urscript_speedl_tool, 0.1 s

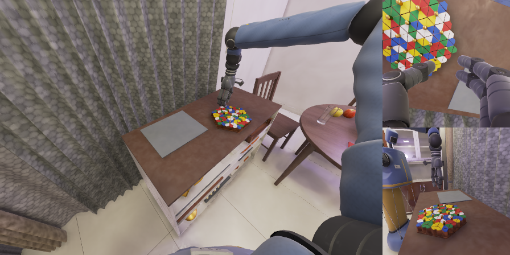R 219 463 753, -1 100 -3, -61 -3 -80, 40, tips 0 -32 177, 15 30 178, -15 30 178. Base. Head -10 42. Camera 661, 0 67 74, 100 0 0

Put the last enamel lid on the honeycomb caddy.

speedl(in_tool([0.001, 0.010, -0.007, 0.00, 0.00, 0.00]), a=5)
rq_move(188)
set_thumb([0.000, 0.000, 0.000])
set_index([0.000, 0.000, 0.000])
set_middle([0.000, 0.000, 0.000])
set_base([0.000, 0.000, 0.00])
set_head([0.00, 0.00])
